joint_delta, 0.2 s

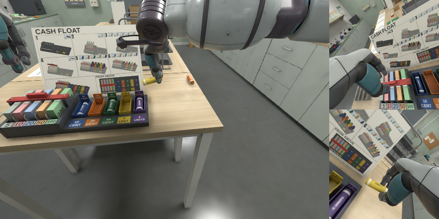R joints 144 33 -98 105 64 -81 67, 810 -48 107, 5 -18 -98, 100 7 4, 18, tips 22 38 153, 30 76 154, 6 76 154. L joints 152 66 -90 116 75 -93 66, 705 341 223, 0 0 -100, -94 -34 0, 30, tips 21 -33 154, 30 -83 155, 6 -83 155. Torso joints 268. Base. Head -7 39. Camera 267 -12 368, 78 -9 -62, -12 -99 0

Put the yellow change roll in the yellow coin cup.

R525407494472551315688485t502523493i499486495m500492497 L498500499501498502501500t500501499m500500500 T501 B500500500
